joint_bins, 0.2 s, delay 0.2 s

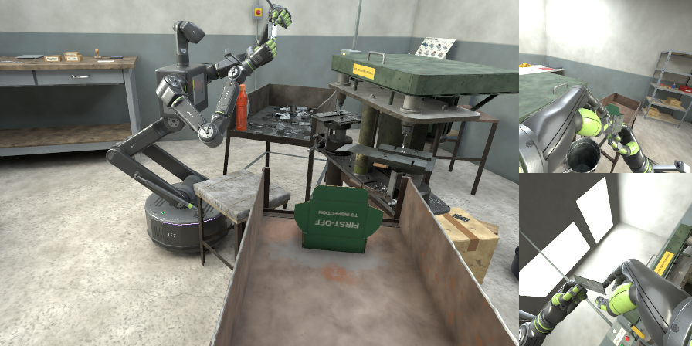R joints 53 26 -26 123 -10 -37 138, 496 -101 1169, 38 78 49, 71 -59 39, 10, tips 15 29 124, 15 64 125, 6 44 74, -10 40 66, -21 39 60. L joints 109 13 -45 59 105 -66 36, 501 -65 1232, -22 -82 -53, -81 46 -37, 0, tips 15 -43 123, 17 -52 125, 6 -45 62, -10 -43 56, -22 -42 51. Torso joints 189. Base. Camera 763 -1695 1253, -17 89 -41, 98 20 2

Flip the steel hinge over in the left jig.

128 128 128 128 128 128 128 2 128 130 128 128 126 128 128 128 128 128 128 128 128 128 128 128 128 128 128 128 128 128 1 128 128 128 128 128 128 128 128 128 128 128 128 128 128 128 128 128 128 128
